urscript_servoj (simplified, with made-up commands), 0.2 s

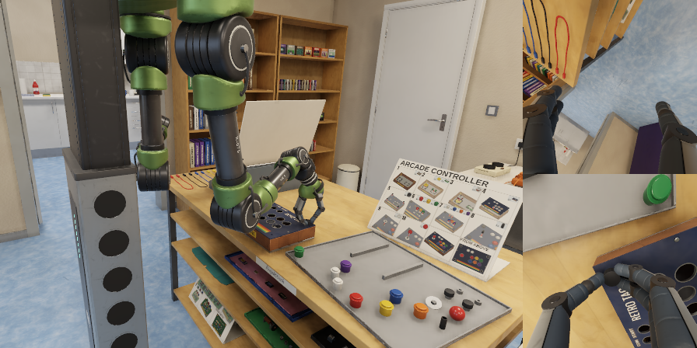R joints -25 7 99 -26 -76 -138, 527 -59 874, -1 0 -100, -96 29 1, 13, tips 0 -15 143, 12 15 145, -12 16 146. L joints 69 -9 126 -30 -114 -46, 166 595 941, 16 53 -83, -85 -36 -39, 126, tips 0 75 145, 12 -74 147, -12 -74 147. Torso joints 665. Base. Camera -236 -837 1366, 55 78 -29, 82 -57 4
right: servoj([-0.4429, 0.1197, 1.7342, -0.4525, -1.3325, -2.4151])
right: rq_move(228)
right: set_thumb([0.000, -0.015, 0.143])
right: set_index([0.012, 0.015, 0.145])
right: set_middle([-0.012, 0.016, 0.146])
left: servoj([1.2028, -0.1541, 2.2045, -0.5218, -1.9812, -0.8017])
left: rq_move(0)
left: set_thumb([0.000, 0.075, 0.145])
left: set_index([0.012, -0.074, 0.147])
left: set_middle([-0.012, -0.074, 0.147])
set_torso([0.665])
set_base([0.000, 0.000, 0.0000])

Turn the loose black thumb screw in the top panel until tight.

right: servoj([-0.4939, 0.2149, 1.6128, -0.6898, -1.6601, -1.8675])
right: rq_move(255)
right: set_thumb([0.000, -0.004, 0.139])
right: set_index([0.012, 0.007, 0.143])
right: set_middle([-0.012, 0.005, 0.142])
set_base([0.000, 0.000, 0.0003])
